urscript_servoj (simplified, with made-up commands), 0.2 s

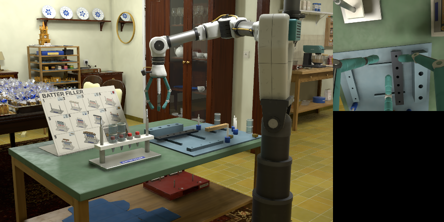R joints 100 45 -113 81 -81 75 -86, 586 -239 188, 1 0 -100, 50 -86 1, 46, tips 0 -29 199, 26 15 199, -25 15 200. Torso joints 460. Base. Camera -200 1322 507, 42 -89 -19, -90 -43 0
servoj([1.7445, 0.7846, -1.9705, 1.4168, -1.4172, 1.3137, -1.5094])
rq_move(188)
set_thumb([0.000, -0.029, 0.199])
set_index([0.026, 0.015, 0.199])
set_middle([-0.025, 0.015, 0.200])
set_torso([0.460])
set_base([0.000, 0.000, 0.0000])

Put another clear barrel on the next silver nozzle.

servoj([1.7503, 0.9439, -1.9827, 1.4614, -1.4472, 1.3186, -1.6173])
rq_move(189)
set_middle([-0.026, 0.015, 0.199])
set_base([0.000, 0.000, -0.0002])
